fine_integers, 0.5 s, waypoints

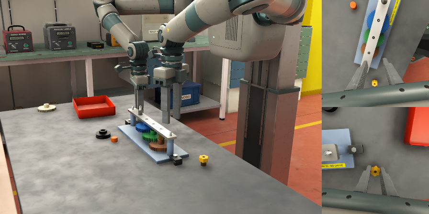R 410 -178 826, 0 0 -100, -20 -98 0, 27. L 447 157 918, 0 1 -100, -90 -43 -1, 47. Base. Camera 959 1064 1286, -44 -84 -30, -89 46 0
40986,-17835,82618,-31246,3131,27,2713,44664,15678,91844,-26520,16661,41,4713,0,0,0

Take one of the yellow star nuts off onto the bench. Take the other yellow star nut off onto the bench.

40985,-17820,82618,-31252,3135,36,0,47211,7584,91844,-22807,21548,-55,4713,13,7,0
